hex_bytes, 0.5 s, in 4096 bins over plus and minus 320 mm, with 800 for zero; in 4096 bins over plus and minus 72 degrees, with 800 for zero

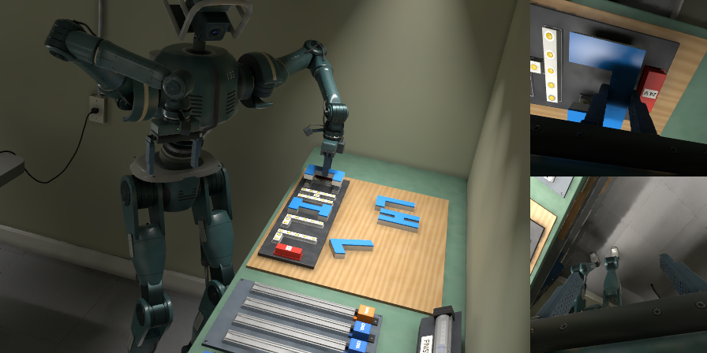R -145 688 1499, 0 100 0, -83 0 -56, 110. L 319 903 2063, 0 100 1, 28 -1 96, 28. Base. Camera 977, 5 42 91, 99 -12 0

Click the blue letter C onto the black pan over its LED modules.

800800800800800800000800800800800800800D5380A7F6800
